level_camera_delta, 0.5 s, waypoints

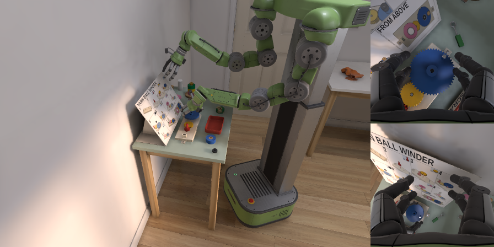R -128 602 1309, -56 82 -11, -18 0 98, 70, tips 18 -43 147, 18 43 147, -18 43 147, -18 -43 147. L 9 831 1238, -25 81 54, 91 0 42, 87, tips 18 51 147, 18 -51 147, -18 -53 146, -18 53 146. Base. Camera 902, -2 60 80, 100 3 0

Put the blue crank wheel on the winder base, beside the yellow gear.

R500500500500500500501t500500500i500501500m500501500r500500500 L500526500500500500501t500500500i500500500m500536496r500464496 B500500500
